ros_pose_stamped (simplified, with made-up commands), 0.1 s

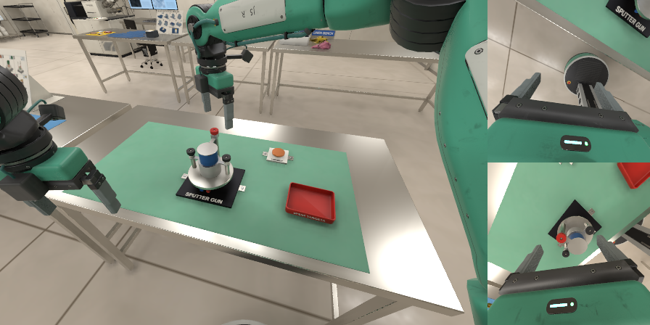R 629 59 235, -1 0 -100, -83 -56 1, 110. L 350 293 206, 0 0 -100, 0 -100 0, 110. Camera 138 0 502, 74 -2 -68, -3 -100 0
right_pose: {position: {x: 0.6290, y: 0.0587, z: 0.2347}, orientation: {x: 0.883, y: -0.469, z: -0.006, w: 0.001}}
right_gripper: {position: 0.1100}
left_pose: {position: {x: 0.3497, y: 0.2928, z: 0.2058}, orientation: {x: 1.000, y: 0.000, z: -0.001, w: 0.001}}
left_gripper: {position: 0.1100}

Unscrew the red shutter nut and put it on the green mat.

right_pose: {position: {x: 0.6380, y: 0.0768, z: 0.2216}, orientation: {x: 0.755, y: -0.656, z: -0.006, w: 0.001}}
left_pose: {position: {x: 0.3482, y: 0.3002, z: 0.2056}, orientation: {x: 1.000, y: 0.001, z: 0.000, w: 0.000}}
